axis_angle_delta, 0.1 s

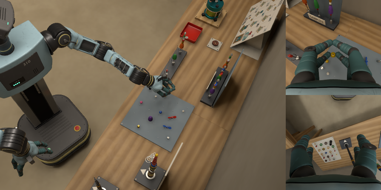R 499 -172 1132, 0 0 -100, 0 100 0, 112, tips 19 -66 131, 19 66 131, -19 66 131, -19 -66 131. L 555 552 923, 52 62 -59, 76 -65 0, 0, tips 19 4 131, 19 -8 131, -19 -14 131, -19 13 131. Base. Camera 966 -86 2239, -32 34 -88, 66 75 5

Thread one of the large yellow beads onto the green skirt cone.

right position: 0.0 0.0 0.0
left position: -2.7 2.8 5.3; rotation: -0.01 0.01 -1.00 9.5; thumb: 0.0 -0.2 -0.1; index: 0.0 0.4 -0.2; middle: 0.0 0.6 -0.2; ring: 0.0 -0.6 -0.2
base: 0.0 0.0 0.0
